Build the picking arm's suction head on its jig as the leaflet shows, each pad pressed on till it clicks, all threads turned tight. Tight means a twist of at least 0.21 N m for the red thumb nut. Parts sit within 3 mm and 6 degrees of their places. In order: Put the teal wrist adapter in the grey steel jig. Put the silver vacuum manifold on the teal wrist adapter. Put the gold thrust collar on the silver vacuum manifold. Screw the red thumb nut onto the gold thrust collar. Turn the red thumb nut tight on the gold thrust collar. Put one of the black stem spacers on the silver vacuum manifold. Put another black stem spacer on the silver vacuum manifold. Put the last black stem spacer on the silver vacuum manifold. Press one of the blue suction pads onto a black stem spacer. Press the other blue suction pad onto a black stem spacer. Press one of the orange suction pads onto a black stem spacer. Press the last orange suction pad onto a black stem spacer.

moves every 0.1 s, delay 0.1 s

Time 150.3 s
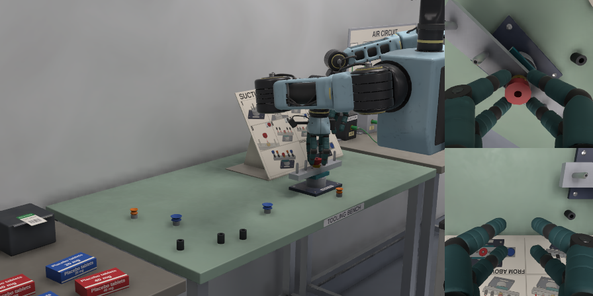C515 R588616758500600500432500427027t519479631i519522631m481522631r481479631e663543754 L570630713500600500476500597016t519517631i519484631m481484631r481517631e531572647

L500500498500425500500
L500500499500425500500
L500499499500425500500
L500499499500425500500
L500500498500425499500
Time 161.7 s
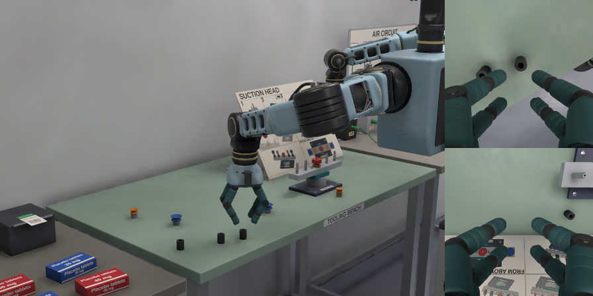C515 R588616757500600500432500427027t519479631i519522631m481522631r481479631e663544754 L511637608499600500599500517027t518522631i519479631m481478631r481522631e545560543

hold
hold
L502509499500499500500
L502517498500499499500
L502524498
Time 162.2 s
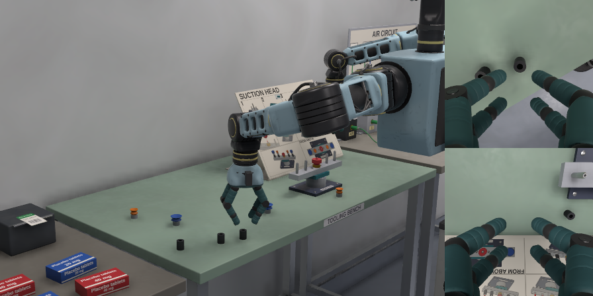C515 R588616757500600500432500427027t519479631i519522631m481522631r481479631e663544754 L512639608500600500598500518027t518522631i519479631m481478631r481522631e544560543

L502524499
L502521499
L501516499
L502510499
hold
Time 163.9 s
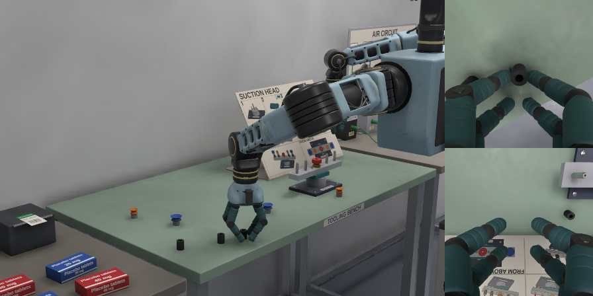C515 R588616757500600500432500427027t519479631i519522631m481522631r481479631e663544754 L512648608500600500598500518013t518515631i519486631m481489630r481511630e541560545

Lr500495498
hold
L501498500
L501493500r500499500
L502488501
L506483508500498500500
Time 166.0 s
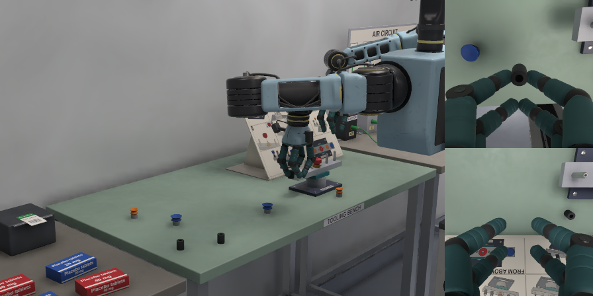C515 R588616757500600500432500427027t519479631i519522631m481522631r481479631e663543754 L552626673500600499570501571012t518515630i519486631m481492628r481507628e514564612

L542486563501483500500
L542486563501482500500e531495571
L542486564502482500500
L541485563502483499500
L537487559502484499500
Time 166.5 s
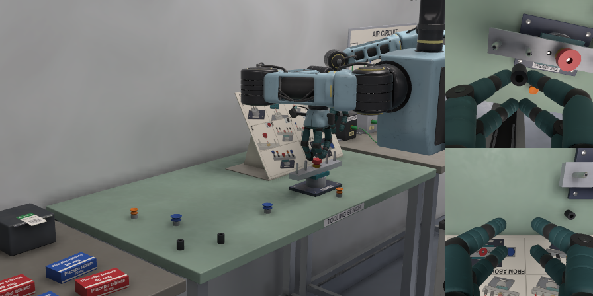C515 R588616758500600500432500427027t519479631i519522631m481522631r481479631e663543754 L570620701500600499550501586012t518515630i519486631m481492628r481507628e526562643

L533488552502486499500
L526491541502488500500
L519493530502491500500
L511496517
hold
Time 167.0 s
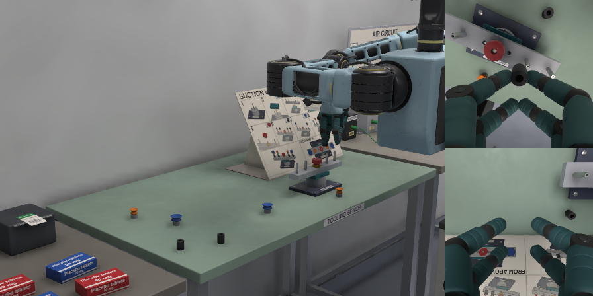C515 R589616758500600500432500427027t519479631i519522631m481522631r481479631e663543754 L582616720500600499534501594012t518515630i519486631m481492628r481507628e541560657

hold
hold
hold
hold
hold
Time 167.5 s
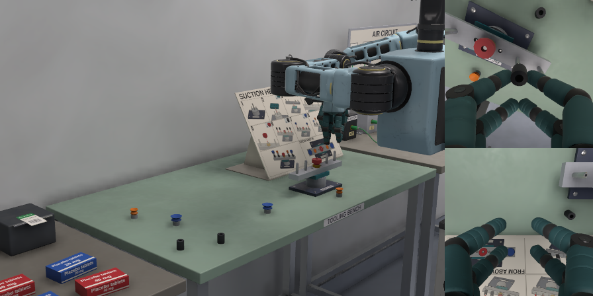C515 R589616758500600500432500427027t519479631i519522631m481522631r481479631e663543754 L583616722500600500533500594012t518515630i519486631m481492628r481507628e541560657

hold
L498499498
hold
hold
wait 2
L502508497
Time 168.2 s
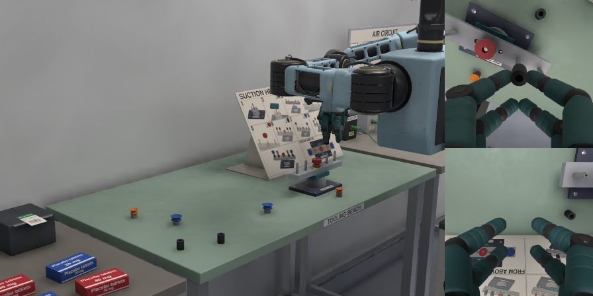C515 R588616758500600500432500427027t519479631i519522631m481522631r481479631e663543754 L582616721500600500533500594012t518515630i519486631m481492628r481507628e541560657

L503517496
L503522495
L502521496
L501518497
L500516498
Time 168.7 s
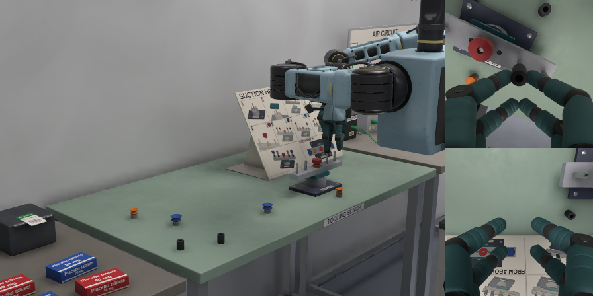C515 R588616758500600500432500427027t519479631i519522631m481522631r481479631e663543754 L583623721500600500533500594012t518515630i519486631m481492628r481507628e541564657

L500515499
L500514498
L500514498
L500513498
L500509499
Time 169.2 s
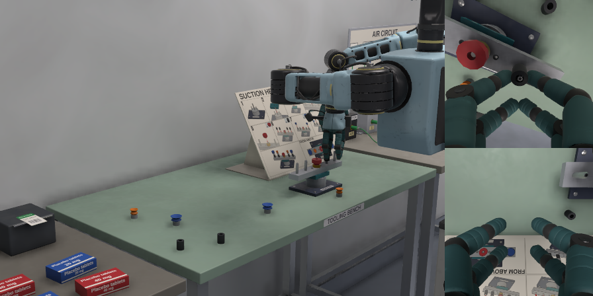C515 R589616758500600500432500427027t519479631i519522631m481522631r481479631e663543754 L583630721500600500533500594012t518515631i519486631m481492628r481507628e541567657

hold
hold
L500500498
hold
hold
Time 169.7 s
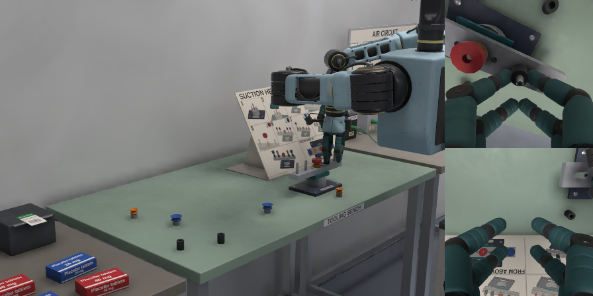C515 R588616758500600500432500427027t519479631i519522631m481522631r481479631e663543754 L583631721500600500533500594012t518515631i519486631m481492628r481507628e541567657

Lt500498500i500504499
Lt500499500i500499500m500501500r500501500
Lt500502500i500498500m500498500r500502500
Lt500504500i500496500m500495500r500505500
Lt500507500i500494500m500491501r500509501
Li500494500m500490502r500510502
Lt500502500i500496500m500491502r500509502
hold
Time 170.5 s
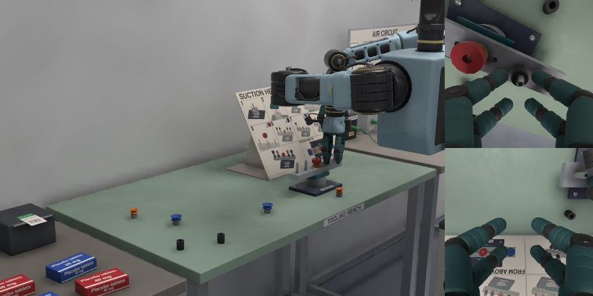C515 R588616758500600500432500427027t519479631i519522631m481522631r481479631e663543754 L583631721500600500533500594026t518522631i519479631m481483630r481517630e541567657

L500496499m500496501r500504501
L500490499
L499480497
L497471494
L490465484
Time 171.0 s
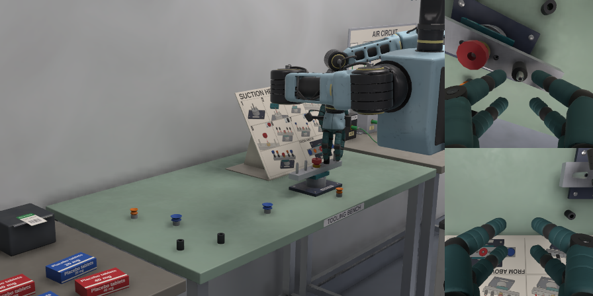C515 R588616758500600500432500427027t519479631i519522631m481522631r481479631e663543754 L583626720500600500533500594026t518521631i519479631m481479631r481521631e540565656

L480463470
L470467455
L461476444
R496501495500497500500 L457485438
R489505491500492500500 L455494435
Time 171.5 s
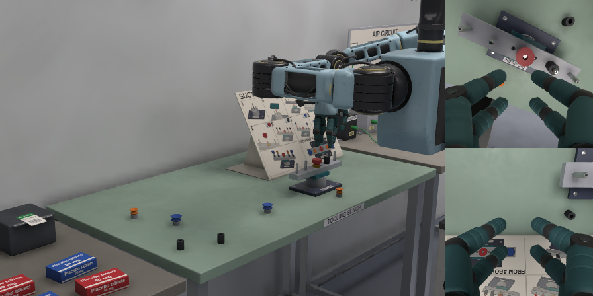C515 R588616757500600500432500427027t519479631i519522631m481522631r481479631e663543754 L571614703500600502533498594026t518521631i519479631m481479631r481521631e525559640

R478510485500484500500 L456499434
R467515478501477500500 L455503434
R458520472501470500500 L455506434
R450525467500464500500 L455508434
R450529466500463500500 L456510434
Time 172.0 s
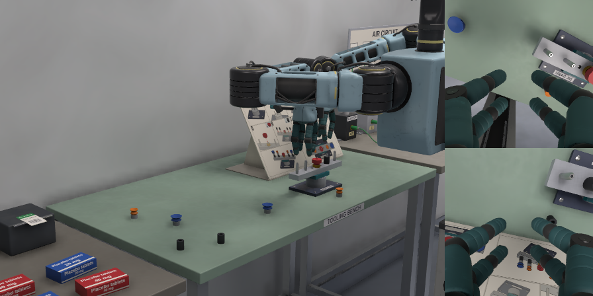C515 R575623749501600500460500408027t519479631i519522631m481522631r481479631e647546753 L552615676501600502533498594026t518521631i519479631m481479631r481521631e513560609

R454531468500466501500 L456511435
R465531475500474502500 L456512435
R478528484500483502500 L457513436
R489522492500491502500 L458514436
R496513497501496501500 L458515436
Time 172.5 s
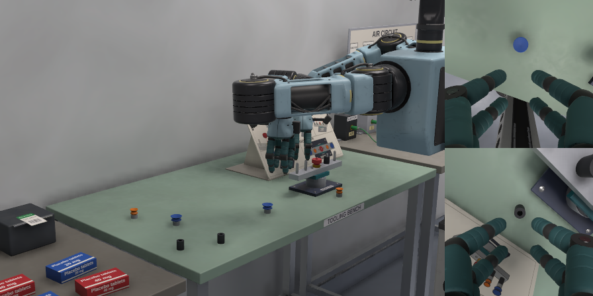C515 R560635739501600500495500400027t519479631i519522631m481522631r481479631e631553749 L533620649501600501533498594026t518521631i519479631m481479631r481521631e519562573

L457516436
L457517436
L457518437
L458519437e538495462
Re499497499 L460520440e533497471
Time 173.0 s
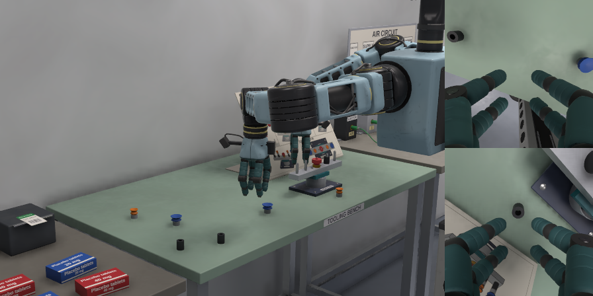C515 R560636739500600500496500400027t519479631i519522631m481522631r481479631e631554748 L515627622501600501533499594026t518521631i519479631m481479631r481521631e536560549

L463521445499501502500e527498478
L470520455e518499487
L479519467
L487515480
L494508490
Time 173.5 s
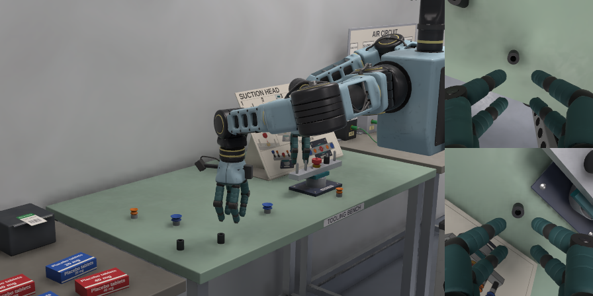C515 R560636739500600501496501400027t519479631i519522631m481522631r481479631e630553748 L503636604500600501534499594026t518521631i519479631m481479631r481521631e544559543

R502499500
hold
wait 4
R502500501 L502499501
L503499502
R502500501
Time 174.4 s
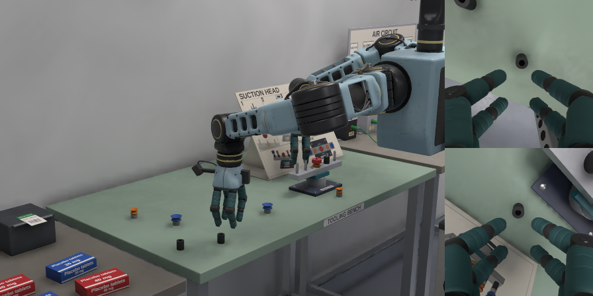C515 R560636739500600500496501400027t519479631i519522631m481522631r481479631e631553748 L502637604500600500534500594026t518521631i519479631m481479631r481521631e544559543

hold
hold
L501508500
L500517501
L500524502
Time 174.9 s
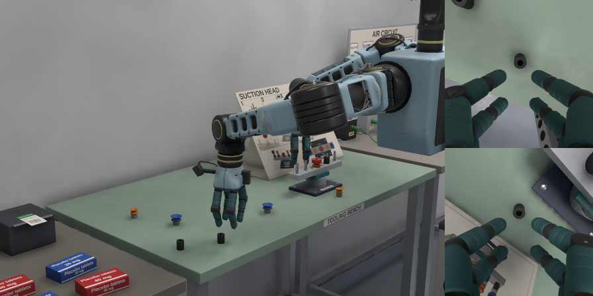C515 R560636739500600501496501400027t519479631i519522631m481522631r481479631e631553748 L502639604500600500534500594026t518521631i519479631m481479631r481521631e543559544

L500524502
L501521501500500500500
L501516500
L502510500
hold
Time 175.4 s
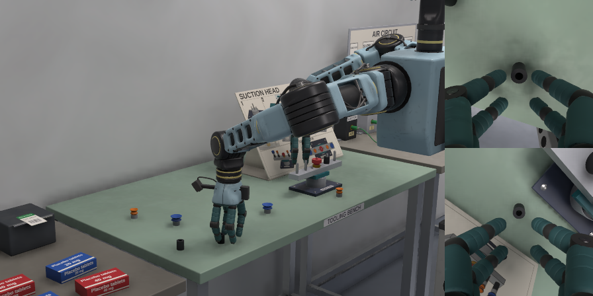C515 R560636739500600501496501400027t519479631i519522631m481522631r481479631e631553748 L502648604500600500534500594026t518521631i519479631m481479631r481521631e540560546

hold
L501499500
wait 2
Lt500490500i500510500m500510500r500490500
Lt500497499i500505499m500505499r500495499
Lt500496500i500504500m500503500r500496500
Lt500495500i500505500m500504500r500495500
